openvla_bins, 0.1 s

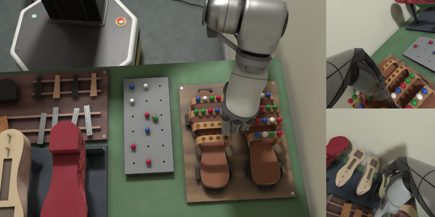R -398 -48 604, 1 37 93, -9 93 -36, 104, tips 9 -10 133, 25 112 135, 7 113 135, -11 113 131. L 137 26 800, 0 43 90, 21 -88 42, 0, tips 18 -40 123, 19 -60 124, 7 -48 73, -11 -44 65. Base. Camera 839, -2 -37 -93

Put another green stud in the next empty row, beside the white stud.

128 128 128 128 128 128 255 128 128 128 128 128 128 128 128 128 128 128 128 128 128 130 128 128 128 1 128 128 128 128 128 128 128 128 128 128 128 128 128 128 128
